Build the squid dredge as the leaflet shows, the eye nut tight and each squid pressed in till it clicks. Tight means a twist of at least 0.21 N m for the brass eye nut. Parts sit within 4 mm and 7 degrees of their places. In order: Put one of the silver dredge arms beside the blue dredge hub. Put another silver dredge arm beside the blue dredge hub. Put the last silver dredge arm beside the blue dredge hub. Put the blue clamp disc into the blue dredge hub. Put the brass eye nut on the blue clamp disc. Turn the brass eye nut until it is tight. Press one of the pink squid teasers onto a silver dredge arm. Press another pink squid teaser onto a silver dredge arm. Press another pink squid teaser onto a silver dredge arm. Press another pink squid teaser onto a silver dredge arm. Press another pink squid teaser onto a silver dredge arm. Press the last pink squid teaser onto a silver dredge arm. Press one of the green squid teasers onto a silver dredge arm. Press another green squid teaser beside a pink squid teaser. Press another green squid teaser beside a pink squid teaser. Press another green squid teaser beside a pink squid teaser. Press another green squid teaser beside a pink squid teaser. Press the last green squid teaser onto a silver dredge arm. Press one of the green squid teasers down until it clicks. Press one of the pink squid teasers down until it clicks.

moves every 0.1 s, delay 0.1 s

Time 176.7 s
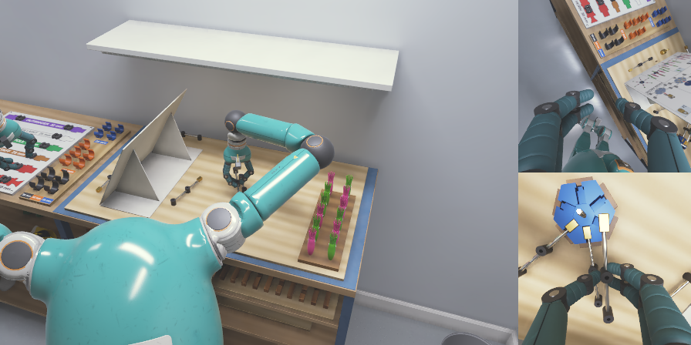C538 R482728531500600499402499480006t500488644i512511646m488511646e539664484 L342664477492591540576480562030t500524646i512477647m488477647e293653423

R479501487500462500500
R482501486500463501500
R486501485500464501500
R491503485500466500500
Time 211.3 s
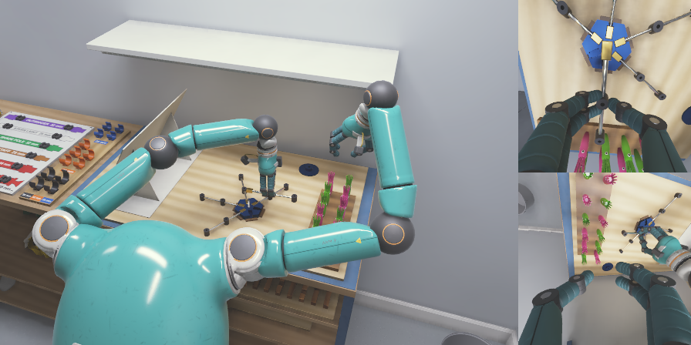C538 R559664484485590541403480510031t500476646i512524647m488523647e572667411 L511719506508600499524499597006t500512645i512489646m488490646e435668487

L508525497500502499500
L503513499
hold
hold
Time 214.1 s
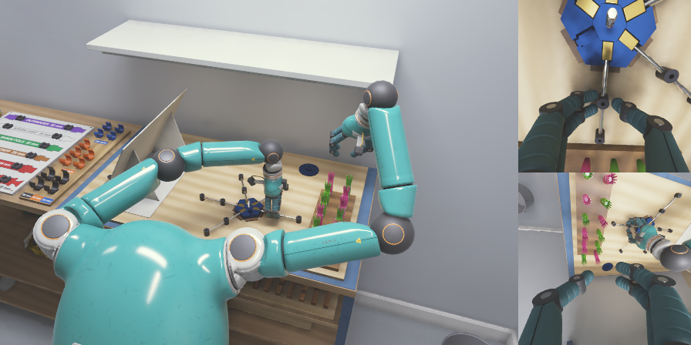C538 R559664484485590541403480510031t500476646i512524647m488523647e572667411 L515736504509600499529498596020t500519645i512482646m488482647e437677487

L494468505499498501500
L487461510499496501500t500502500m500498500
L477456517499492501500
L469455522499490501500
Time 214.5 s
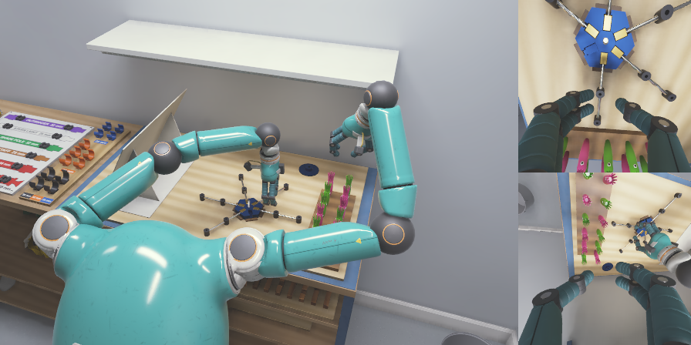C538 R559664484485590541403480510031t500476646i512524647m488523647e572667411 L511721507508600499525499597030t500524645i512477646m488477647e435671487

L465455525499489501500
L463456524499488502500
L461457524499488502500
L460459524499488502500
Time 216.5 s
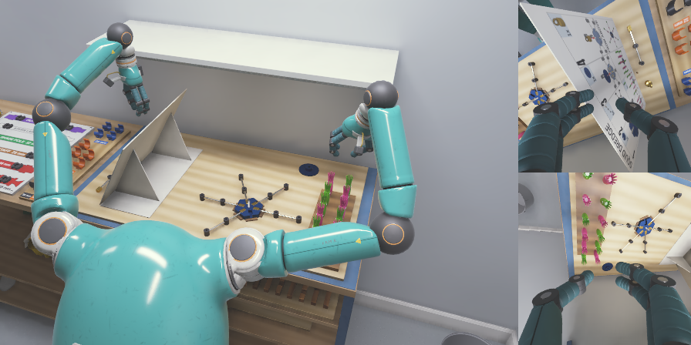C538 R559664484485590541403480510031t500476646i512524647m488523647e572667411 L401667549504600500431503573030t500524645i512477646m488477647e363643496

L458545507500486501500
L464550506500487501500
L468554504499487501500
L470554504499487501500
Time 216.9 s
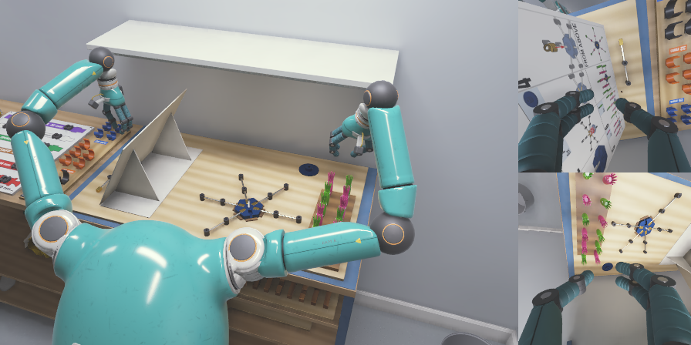C538 R559664484485590541403480510031t500476646i512524647m488523647e572667410 L383688552503600500417502556030t500524645i512477646m488477647e344651493

L472555503500488501500
L474555502500489501500
L478550502500490501500
L481543502500492501500e488511495
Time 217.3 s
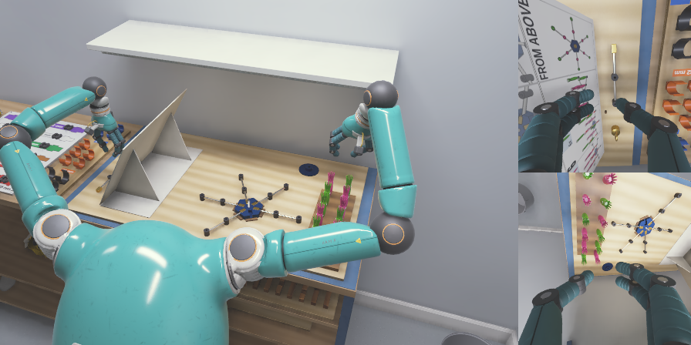C538 R559664484485590541403480510031t500476646i512524647m488523647e572667410 L371712553501600500409501540030t500524645i512477646m488477647e333661491

L486533501500494501500
L491523501500495500500
L495512500
L498504500
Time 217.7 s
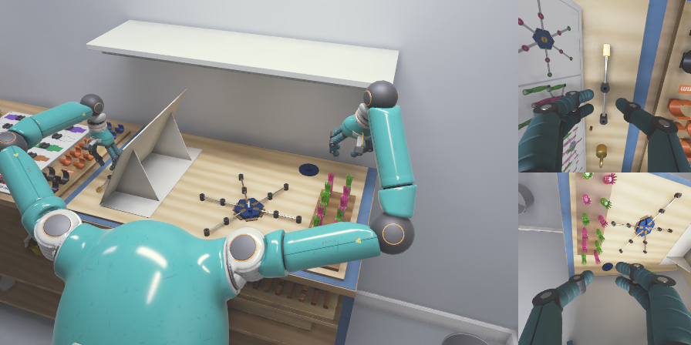C538 R559664484485590541403480510031t500476646i512524647m488523647e572667411 L366725554500600499405501532030t500524645i512477646m488477647e329665489

hold
hold
L500501500
L500507499
L499515497500500501500
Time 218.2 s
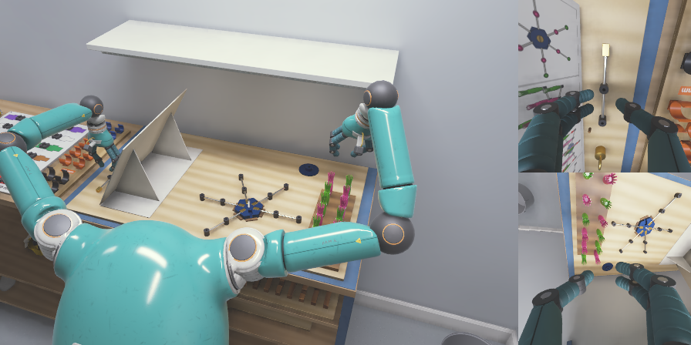C538 R559664484485590541403480510031t500476646i512524647m488523647e572667411 L366726554501600500405501532030t500524645i512477646m488477647e328665489

L499521497
L499523499
L499520499
L500514499
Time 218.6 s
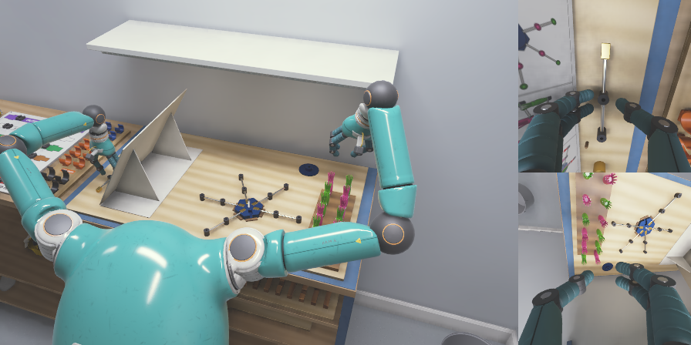C538 R559664484485590541403480510031t500476646i512524647m488523647e572667411 L365735553500600500405500532030t500524645i512477646m488477647e327668489

L500507500
L500502500501501500500
hold
L500499500500500500500
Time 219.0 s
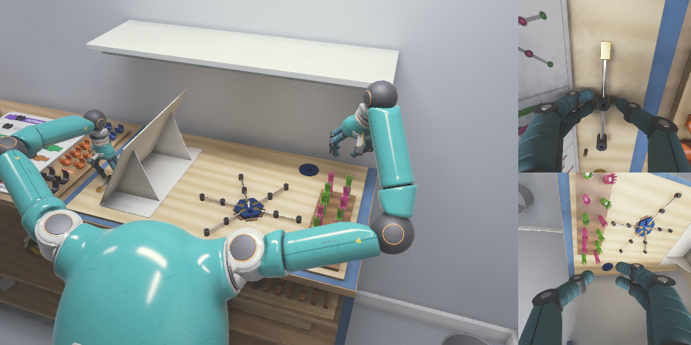C538 R559664484485590541403480510031t500476646i512524647m488523647e572667411 L365737553500600500406499533030t500524645i512477646m488477647e327669490

hold
Lt500496500i500503500m500504500
Li500504500m500505500
Lt500496500m500505500
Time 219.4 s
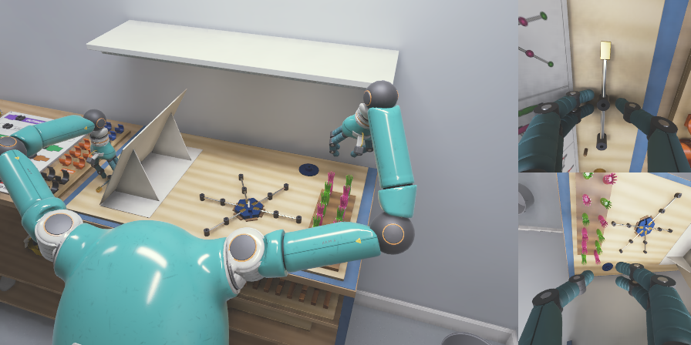C538 R559664484485590541403480510031t500476646i512524647m488523647e572667411 L365737553500600500405500532028t500523645i512478646m488478647e327669490

Lt500496500i500504500m500505500
Lt500496500i500504500m500505500
Lt500496500i500504500m500505500
Lt500496500i500504500m500505500
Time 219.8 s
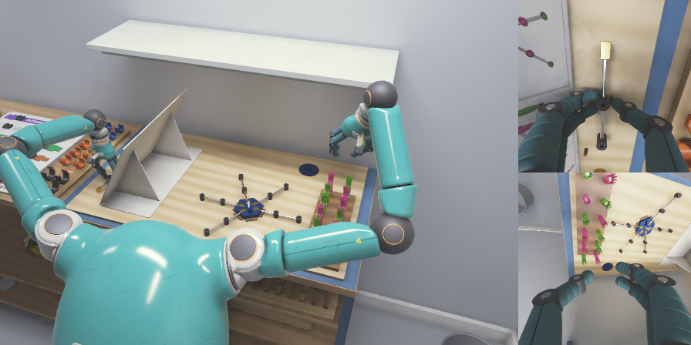C538 R559664484485590541403480510031t500476646i512524647m488523647e572667411 L365737553500600500405500533017t500518645i512483646m488484647e327669490

Lt500496500i500504500m500505500
Lt500496500i500504500m500505500
Lt500501500i500504500m500501499
Lt500501500i500501500m500500499
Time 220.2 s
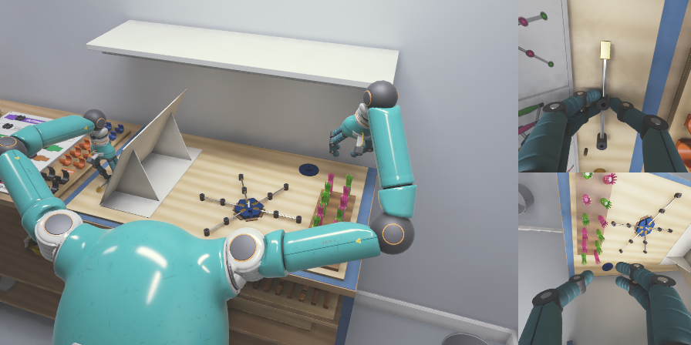C538 R559664484485590541403480510031t500476646i512524647m488523647e572667411 L365737553500600500405500533011t500515646i512486646m488488647e327669490

Lt500491496i500505498m500508497
Lt500482492i500510496m500513495
Lt500485494i500508497m500511496
Lt500486494i500510496m500511496
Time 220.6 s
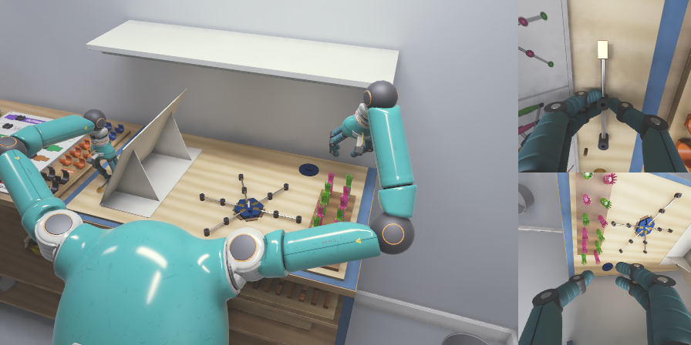C538 R559664484485590541403480510031t500476646i512524647m488523647e572667411 L365737553500600500405500533007t500513644i512488646m488490646e327669490

Lt500486494i500512495m500512495
hold
Lt500485493
Li500513494
L500499500t500484493m500512495
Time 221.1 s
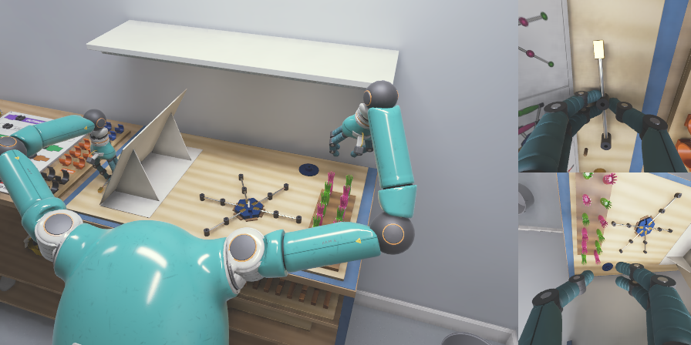C538 R559664484485590541403480510031t500476646i512524647m488523647e572667411 L365737553500600500405500533006t500513644i512488646m488490646e327669490

L500491500i500514494m500513495
L501480500
L504469499500502500500
L507460498501504500500
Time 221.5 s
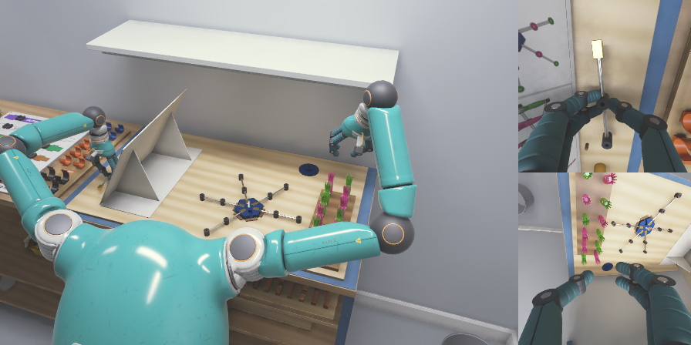C538 R559664484485590541403480510031t500476646i512524647m488523647e572667411 L365733553500600500405500533006t500512645i512488646m488491646e327668489

L512452497501507499500t500482491i500515493m500513494e506482497
L516446496501509499500t500480490i500517492m500515493
L520443494501511500500
L522443493501512500500t500479490i500518492
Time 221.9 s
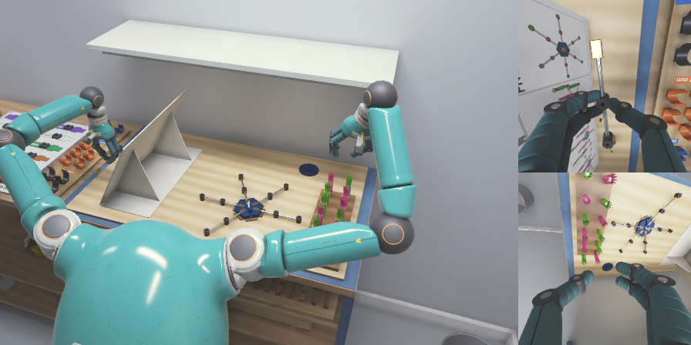C538 R559664484485590541403480510031t500476646i512524647m488523647e572667411 L370713552501600502409500542006t500512644i512488646m488491646e329661488

L523445493501512499500
L525446492501513499500
L528447491501514500500
L531449490502515501500e527476502
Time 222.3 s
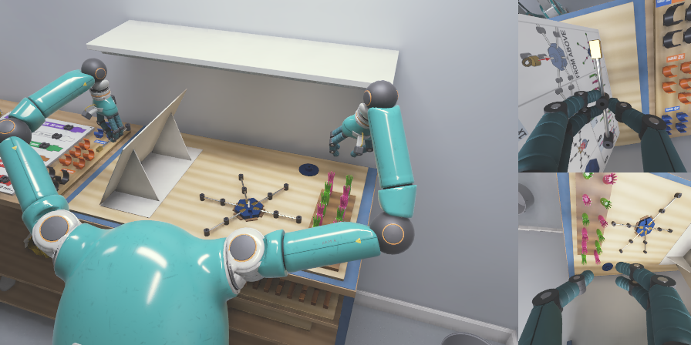C538 R559664484485590541403480510031t500476646i512524647m488523647e572667411 L380688548502600503419500558005t500511645i512487646m488491646e337653489

L536454488502517501500
L541459485501519501500
L548469483501522501500
L553479481501524501500
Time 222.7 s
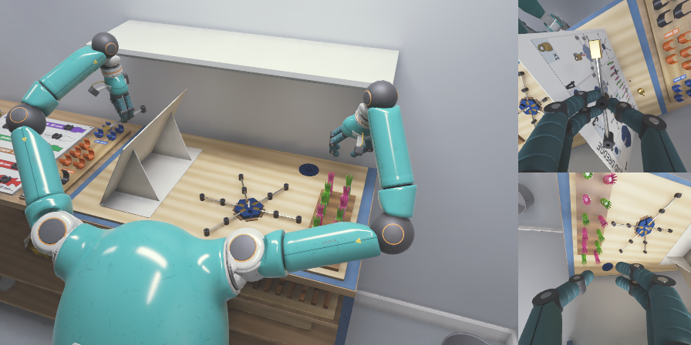C538 R559664484485590541403480510031t500476646i512524647m488523647e572667411 L396668543502600505436497577005t500511645i512487646m488491646e350644491

L555490480500524502500
L556497478500525502500
L556504478500526502500e535494503
L556509478499526503500
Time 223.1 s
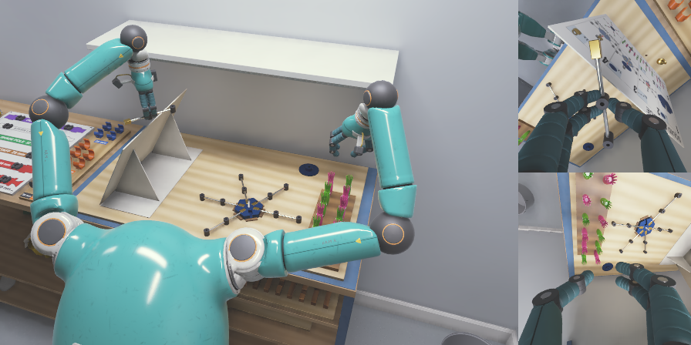C538 R559664484485590541403480510031t500476646i512524647m488523647e572667411 L420662534501600505469495595005t500511645i512487646m488491646e365639493

L555513478499526503500t500481490i500519491
L554515477499527502500
L553519478498527502500
L552523478498526502500
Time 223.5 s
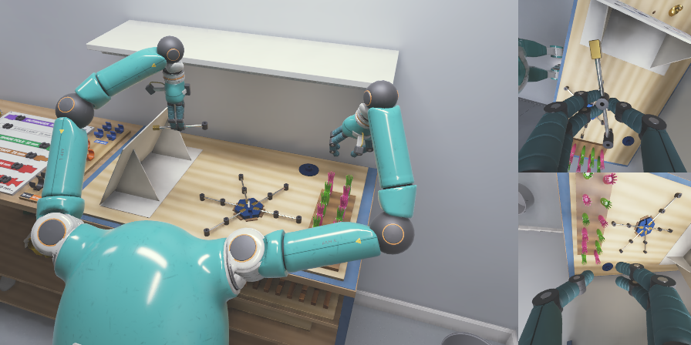C538 R559664484485590541403480510031t500476646i512524647m488523647e572667411 L444667524498600504509496599005t500512645i512487646m488491646e382639494

L550526478498526502500
L548528477498527502500
L546532476498527501500
L544534476498527501500
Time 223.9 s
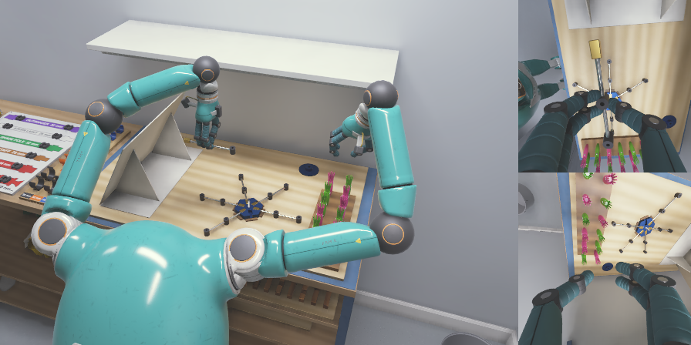C538 R559664484485590541403480510031t500476646i512524647m488523647e572667411 L466678514496600502548500588005t500512645i512487646m488491646e400644495

L540538476498527501500
L536541475497527500500
L531544475497527500500
L527547475498526499500
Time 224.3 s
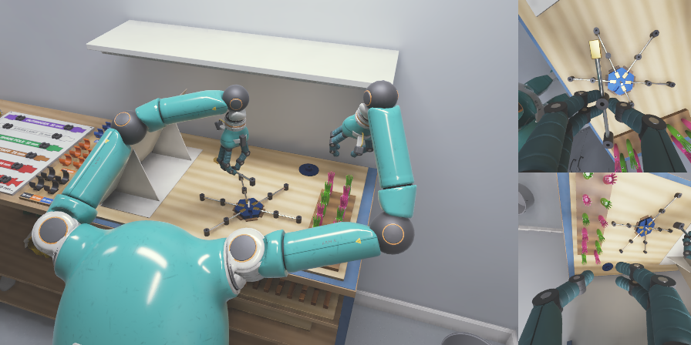C538 R559664484485590541403480510031t500476646i512524647m488523647e572667411 L484695503494600501579504561005t500512645i512487646m488491646e414653494

L523550476498524499500e515522501
L519550477498523499500e514523501
L515547481499520499500
L511542486499516499500
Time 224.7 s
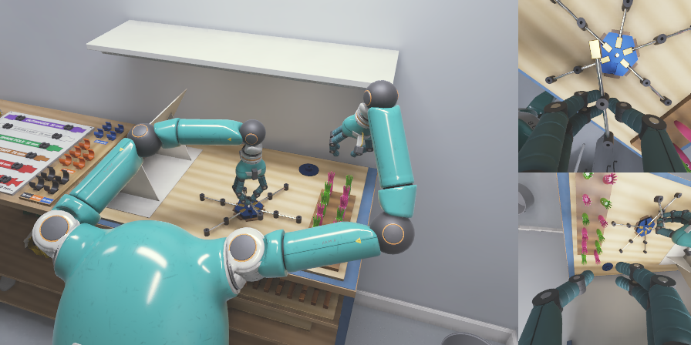C538 R559664484485590541403480510031t500476646i512524647m488523647e572667411 L494716493495600499596505527005t500512645i512487646m488491646e422663495

L506532491499510499500
L503524495499505499500i500520490
L501513498500502500500
L500504500
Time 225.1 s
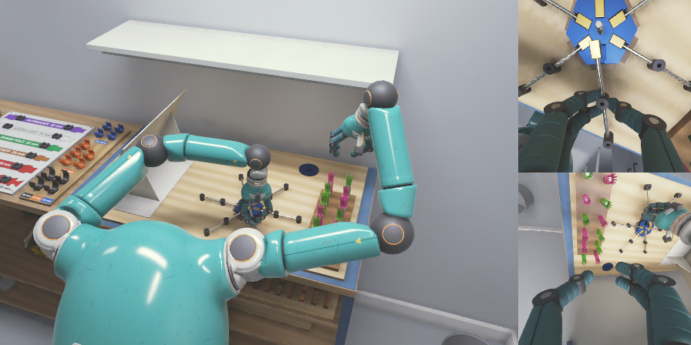C538 R559664484485590541403480510031t500476646i512524647m488523647e572667411 L498731488496600499599504510005t500512645i512487646m488491646e425672495

hold
hold
hold
L500502500498503501500
L500504499497506502500
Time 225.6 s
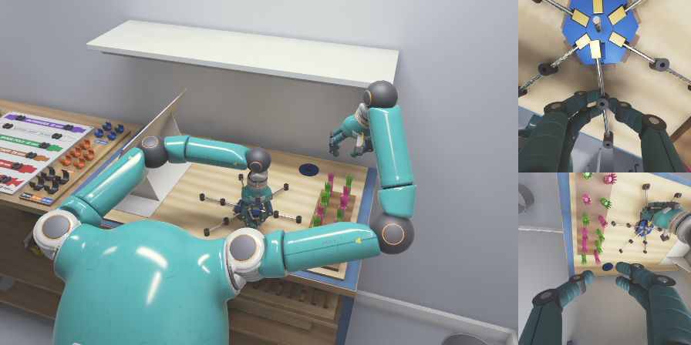C538 R559664484485590541403480510031t500476646i512524647m488523647e572667411 L498733488496600499599504510005t500512645i512488646m488491646e426672495

L501505499498505501500
L500505500
L500506500t500486494i500516493m500510496
L500506500t500487494i500515493m500509496
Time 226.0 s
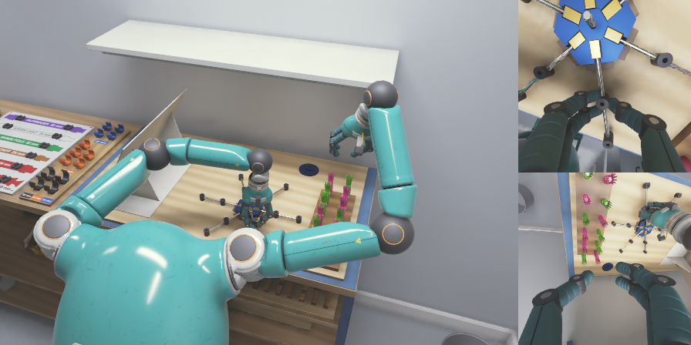C538 R559664484485590541403480510031t500476646i512524647m488523647e572667411 L498735488494600497600506503005t500512645i512488646m488491646e427674495

L500506500
L500505500
L500503500
hold
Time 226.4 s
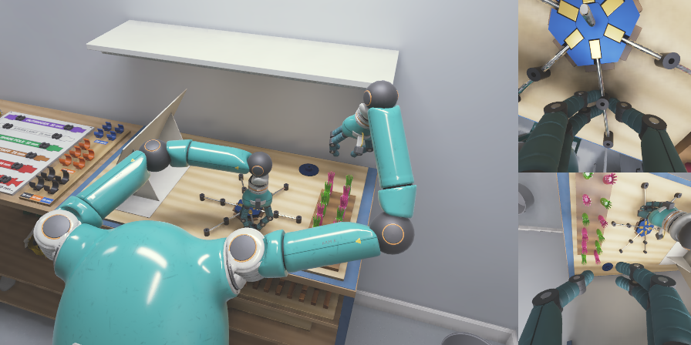C538 R559664484485590541403480510031t500476646i512524647m488523647e572667411 L498737488494600497600506503006t500512645i512487646m488491646e427675496

hold
L500500500t500493497i500508497m500505498
Lt500499500i500500501m500500501
Lt500501500i500498500m500498500
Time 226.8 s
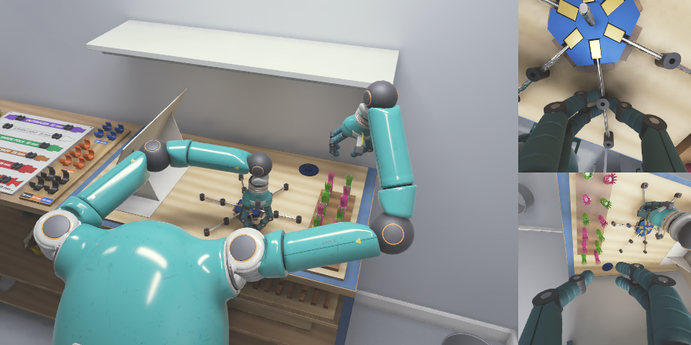C538 R559664484485590541403480510031t500476646i512524647m488523647e572667411 L498737488494600497600506503006t500513645i512487646m488491646e427675496

Lt500502500i500497500m500497500
L500500500t500503499i500497499m500496499
Lt500504500i500497500m500496500
Lt500503500i500497500m500496500
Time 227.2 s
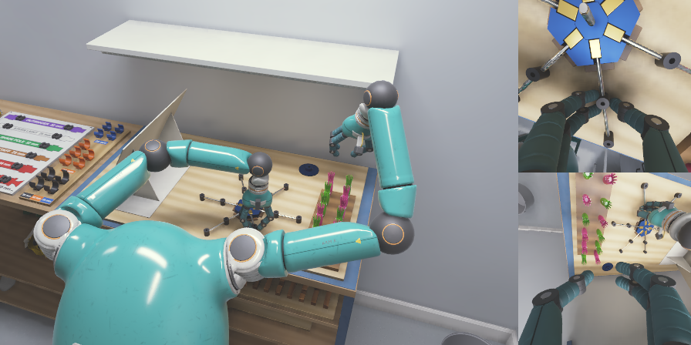C538 R559664484485590541403480510031t500476646i512524647m488523647e572667411 L498737488494600497600506503013t500516645i512484646m488488646e427675496

L500497500t500504500i500495500m500493500
L500489500t500507500i500494500m500490500
L499478500m500492500
L496467500
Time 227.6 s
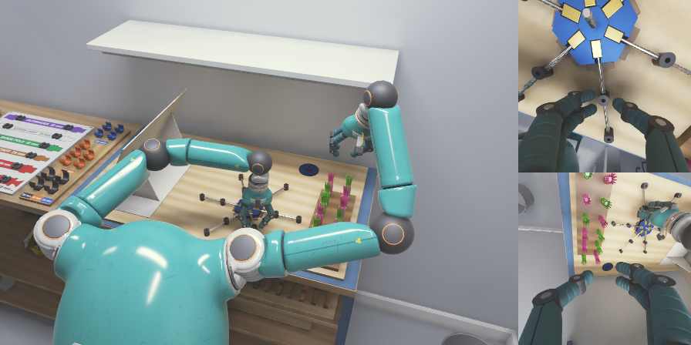C538 R559664484485590541403480510031t500476646i512524647m488523647e572667411 L498734488494600497600506503025t500521645i512479646m488480646e427674495

L492458500501501501500
L485450499502502502500
L478445498
L472444498502501501500
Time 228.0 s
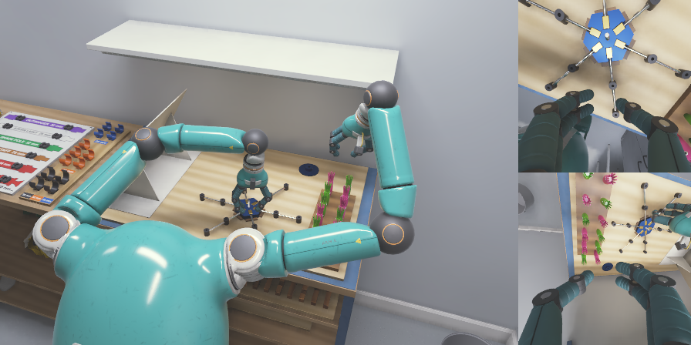C538 R559664484485590541403480510031t500476646i512524647m488523647e572667411 L493714488493600499600507502030t500524645i512477646m488477646e424665494

L468447499502502501500
L462451499502503501500
L456457500502502501500
L450464502502502500500e455477505
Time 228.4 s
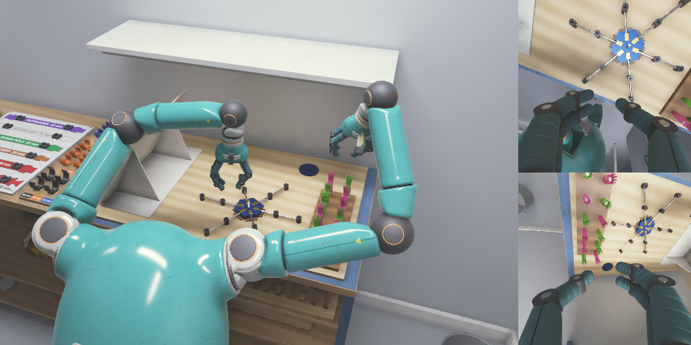C538 R559664484485590541403480510031t500476646i512524647m488523647e572667411 L477692487492600502600508499030t500524645i512477646m488477646e411652495

L446470503502502500500e447474500
L443476503502502500500e443479499
L441479503502502499500e443490500
L441481504502502499500e443496499
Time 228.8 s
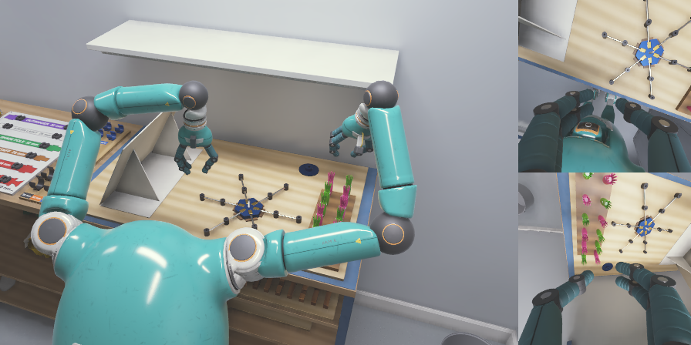C538 R559664484485590541403480510031t500476646i512524647m488523647e572667411 L453679488494600507600507496030t500524645i512477646m488477646e389642496

L440483505501502499500
L440483505501503499500
L439485506502502499500
L439487507502502499500e442505481
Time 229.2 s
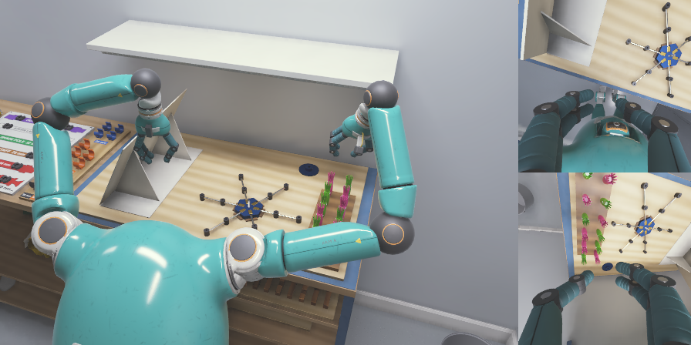C538 R559664484485590541403480510031t500476646i512524647m488523647e572667411 L427672490497599510600504493030t500524645i512477646m488477646e363642495

L439488508501502499500e442504474
L439489509502503499500e445508471
L441491511502503499500e449508466
L447493512502502499500e457505463
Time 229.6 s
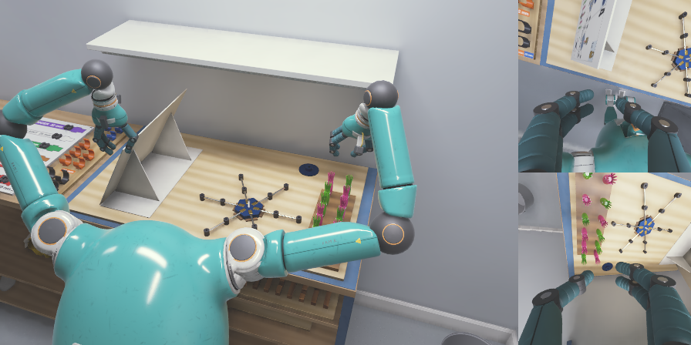C538 R559664484485590541403480510031t500476646i512524647m488523647e572667411 L400667494500599513599502489030t500524645i512477646m488477646e338645484

L454493510502502499500e466503465
L465495508e477503473
L476497506500501500500e486502481
L488498503e493501490
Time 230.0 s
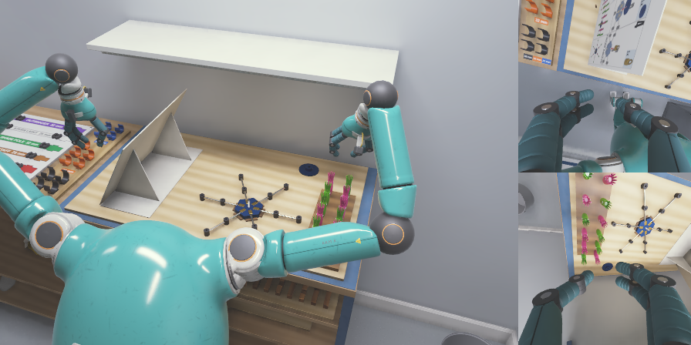C538 R559664484485590541403480510031t500476646i512524647m488523647e572667411 L382664498502599514599500486030t500524645i512477646m488477646e322647469

L496499501
hold
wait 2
B500500505
B500500518
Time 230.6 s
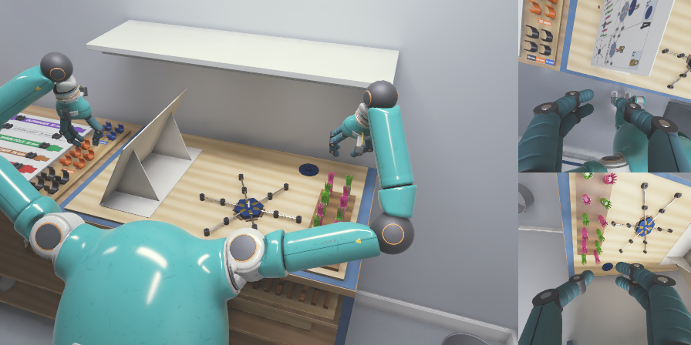C538 R559664484485590541403480510031t500476646i512524647m488523647e572667411 L380664498502599514599500486030t500524645i512477646m488477646e320647467

B500500535
B500500550
B501501561
B501501565
